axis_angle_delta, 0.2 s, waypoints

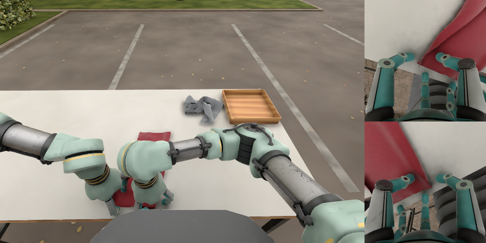R 310 93 842, 0 0 -100, -91 -42 0, 51, tips 0 -34 147, 29 17 147, -29 17 146. L 317 216 842, 0 0 -100, 81 -58 0, 52, tips 0 34 147, 29 -17 147, -29 -17 147. Base. Head 0 45. Camera 107 2 1398, 71 0 -71, 0 -100 0

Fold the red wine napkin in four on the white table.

right position: 0.0 0.0 -0.5; gripper: 5.1; thumb: 0.0 0.0 0.0; index: 0.0 0.0 0.0; middle: 0.0 0.0 0.0
left position: 0.0 0.0 -0.6; gripper: 5.2; thumb: 0.0 0.0 0.0; index: 0.0 0.0 0.0; middle: 0.0 0.1 0.0
base: 0.0 0.0 0.0
head: 0.1 0.0
